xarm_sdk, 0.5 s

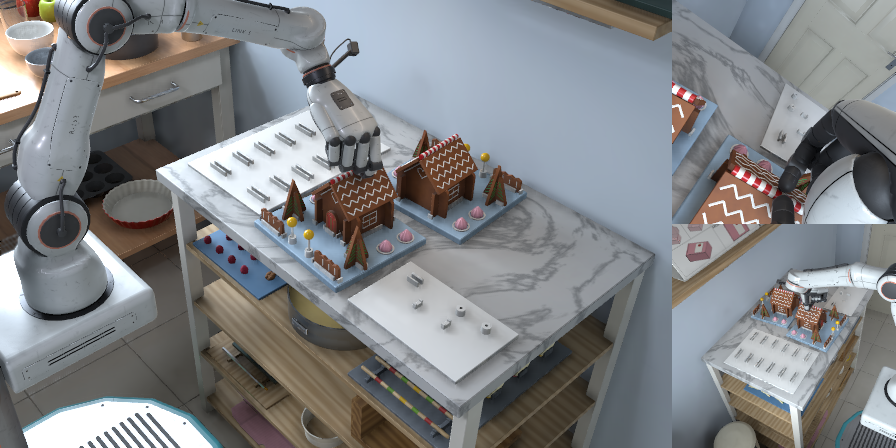R 602 -204 137, -1 -4 -100, -8 -100 4, 0, tips 24 52 154, 26 79 156, 9 64 92, -14 60 81, -31 59 74. Base. Camera -324 -1167 1031, 54 59 -61, 74 -67 1
arm.set_servo_cartesian([602.0, -204.4, 136.9, 177.6, 0.2, -4.7])
arm.set_gripper_position(0)
arm.move_thumb(24.0, 51.7, 153.9)
arm.move_index(26.3, 79.0, 156.1)
arm.move_middle(9.3, 63.6, 91.8)
arm.move_ring(-13.9, 60.2, 81.5)
arm.move_little(-30.7, 58.6, 73.8)
base.move(0.0, 0.0, 0.0)

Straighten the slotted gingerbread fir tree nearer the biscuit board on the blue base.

arm.set_servo_cartesian([602.0, -204.5, 136.7, 177.6, 0.2, -4.7])
arm.set_gripper_position(77)
arm.move_thumb(23.9, 42.3, 153.9)
arm.move_index(24.3, 90.0, 156.2)
arm.move_middle(8.8, 62.4, 103.2)
arm.move_ring(-13.8, 55.9, 88.5)
arm.move_little(-30.8, 58.0, 78.5)
